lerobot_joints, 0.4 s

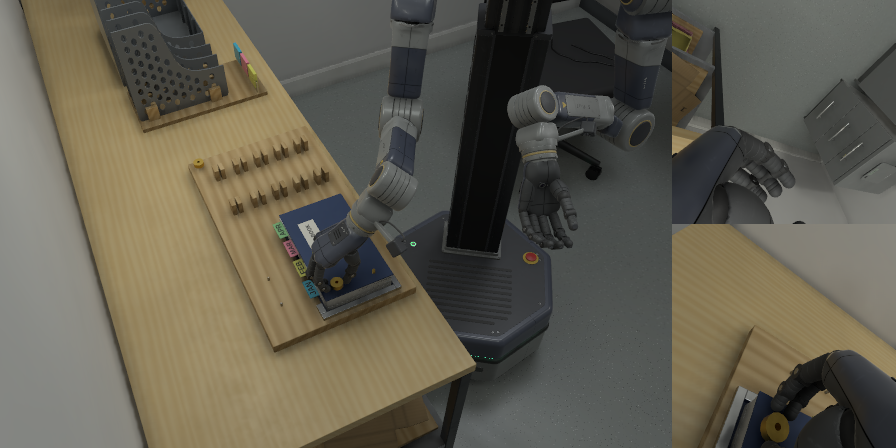R joints 5 22 -7 82 -30 -87 62, 525 -297 842, 0 0 -100, 46 -89 0, 26, tips 16 27 124, 24 68 125, 7 68 125, -9 40 58, -21 40 52. L joints 18 8 -68 112 -41 -90 -116, 459 103 980, 94 34 2, -4 6 100, 30, tips 15 -24 124, 21 -69 126, 4 -69 125, -13 -70 122, -28 -72 109. Torso joints 626. Base. Camera 1238 -128 1843, -64 -15 -75, -18 98 -3
{"right_j1.pos": 4.5, "right_j2.pos": 21.6, "right_j3.pos": -7.4, "right_j4.pos": 82.1, "right_j5.pos": -30.5, "right_j6.pos": -86.9, "right_j7.pos": 62.4, "right_grip.pos": 27, "right_thumb_x.pos": 15.9, "right_thumb_y.pos": 27.3, "right_thumb_z.pos": 124.0, "right_index_x.pos": 23.5, "right_index_y.pos": 68.2, "right_index_z.pos": 124.6, "right_middle_x.pos": 6.6, "right_middle_y.pos": 67.9, "right_middle_z.pos": 125.2, "right_ring_x.pos": -9.4, "right_ring_y.pos": 40.2, "right_ring_z.pos": 57.9, "right_little_x.pos": -21.3, "right_little_y.pos": 40.4, "right_little_z.pos": 51.9, "left_j1.pos": 18.1, "left_j2.pos": 8.1, "left_j3.pos": -68.0, "left_j4.pos": 111.9, "left_j5.pos": -41.5, "left_j6.pos": -89.8, "left_j7.pos": -116.3, "left_grip.pos": 31, "left_thumb_x.pos": 15.2, "left_thumb_y.pos": -24.2, "left_thumb_z.pos": 124.5, "left_index_x.pos": 21.0, "left_index_y.pos": -69.0, "left_index_z.pos": 125.6, "left_middle_x.pos": 4.0, "left_middle_y.pos": -69.1, "left_middle_z.pos": 125.3, "left_ring_x.pos": -12.5, "left_ring_y.pos": -69.8, "left_ring_z.pos": 121.7, "left_little_x.pos": -27.6, "left_little_y.pos": -71.6, "left_little_z.pos": 109.0, "t1.pos": 626.0, "forward.pos": 0.0, "left.pos": 0.0, "turn_left.pos": 0.0}

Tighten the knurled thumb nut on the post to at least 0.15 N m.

{"right_j1.pos": 25.7, "right_j2.pos": 14.9, "right_j3.pos": -14.9, "right_j4.pos": 91.1, "right_j5.pos": 3.0, "right_j6.pos": -68.6, "right_j7.pos": 1.7, "right_grip.pos": 29, "right_thumb_x.pos": 14.9, "right_thumb_y.pos": 25.5, "right_thumb_z.pos": 123.9, "right_index_x.pos": 23.6, "right_index_y.pos": 68.1, "right_index_z.pos": 124.6, "right_middle_x.pos": 6.6, "right_middle_y.pos": 68.5, "right_middle_z.pos": 125.2, "right_ring_x.pos": -9.4, "right_ring_y.pos": 40.2, "right_ring_z.pos": 59.9, "right_little_x.pos": -21.3, "right_little_y.pos": 40.4, "right_little_z.pos": 54.9, "left_j1.pos": 17.9, "left_j2.pos": 8.5, "left_j3.pos": -67.9, "left_j4.pos": 111.8, "left_j5.pos": -41.1, "left_j6.pos": -90.1, "left_j7.pos": -116.2, "left_grip.pos": 31, "left_thumb_x.pos": 15.3, "left_thumb_y.pos": -24.0, "left_thumb_z.pos": 124.5, "left_index_x.pos": 20.9, "left_index_y.pos": -68.9, "left_index_z.pos": 125.6, "left_middle_x.pos": 4.1, "left_middle_y.pos": -69.2, "left_middle_z.pos": 125.3, "left_ring_x.pos": -12.5, "left_ring_y.pos": -69.5, "left_ring_z.pos": 121.7, "left_little_x.pos": -27.7, "left_little_y.pos": -71.8, "left_little_z.pos": 109.0, "t1.pos": 625.2, "forward.pos": -0.1, "left.pos": 0.0, "turn_left.pos": 0.0}
